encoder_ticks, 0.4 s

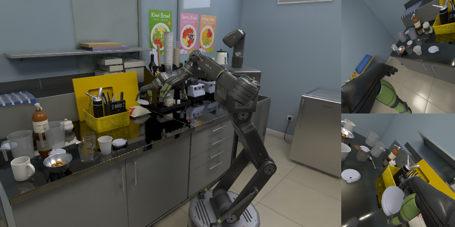R joints 79 56 -82 109 37 -71 68, 572 -275 229, 20 -9 -97, 96 -15 22, 56, tips 15 -2 125, 16 95 126, 6 44 67, -10 41 59, -22 41 53. L joints 109 62 -78 124 81 -91 61, 427 227 390, 0 0 -100, -100 0 0, 96, tips 15 12 123, 21 -106 124, 4 -106 125, -13 -107 122, -28 -104 102. Torso joints 473. Base. Camera 597 1339 707, -13 -93 -33, -99 13 2
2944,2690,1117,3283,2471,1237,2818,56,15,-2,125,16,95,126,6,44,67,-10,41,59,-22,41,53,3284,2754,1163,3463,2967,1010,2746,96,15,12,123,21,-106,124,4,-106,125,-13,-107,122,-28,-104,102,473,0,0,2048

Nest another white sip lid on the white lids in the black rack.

3013,2909,1147,3346,2659,1449,2527,41,15,4,125,16,89,127,6,44,67,-10,42,59,-21,41,53,3284,2753,1163,3462,2966,1009,2745,96,15,12,123,21,-106,124,4,-106,125,-13,-107,122,-28,-104,102,473,0,0,2048
